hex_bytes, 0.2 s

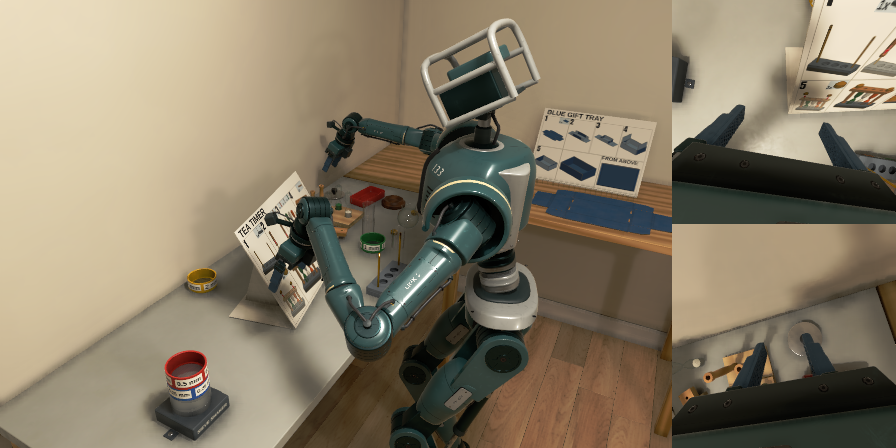R -24 756 1931, -39 88 26, 56 0 83, 50. L -116 707 1099, -32 92 22, 52 -2 85, 104. Base. Camera 898, 0 46 89, 100 0 0

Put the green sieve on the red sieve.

7A695E95980B7F77F48A97F39F282074880A99F0D6800800800
